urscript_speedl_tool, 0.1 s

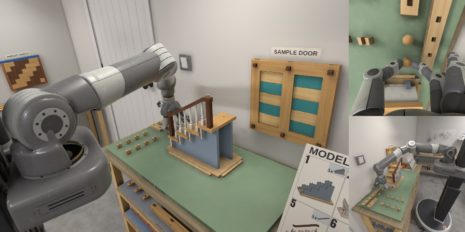R -64 590 1136, 4 100 3, 75 -5 66, 18, tips 0 -21 175, 30 108 170, 0 20 177, -30 107 169. Base. Camera 647, -4 41 91, 99 11 0

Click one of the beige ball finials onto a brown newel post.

speedl(in_tool([-0.008, 0.005, -0.123, 0.00, 0.00, 0.00]), a=5)
rq_move(250)
set_thumb([0.000, 0.000, 0.000])
set_index([0.000, -0.037, 0.019])
set_middle([0.000, 0.000, 0.000])
set_ring([0.000, -0.020, 0.014])
set_base([0.000, 0.000, 0.00])
